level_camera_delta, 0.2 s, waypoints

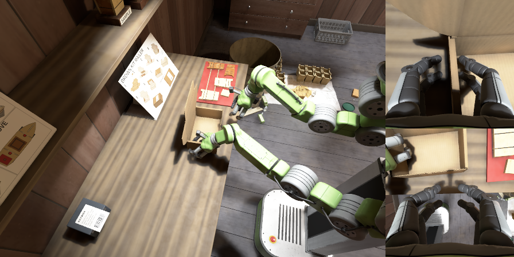R 184 846 675, -30 95 8, 26 0 96, 32, tips 18 -24 146, 18 24 147, -18 24 146, -18 -24 147. L -18 962 541, -62 77 18, 28 0 96, 32, tips 19 24 147, 18 -24 146, -18 -23 146, -18 27 146. Base. Camera 996, -2 83 56, 100 3 0

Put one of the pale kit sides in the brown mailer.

R500500500t500500500i500500500m500500500r500499500 L501497500500500500502t500500500i500499500m500499500r500498500 B500500500
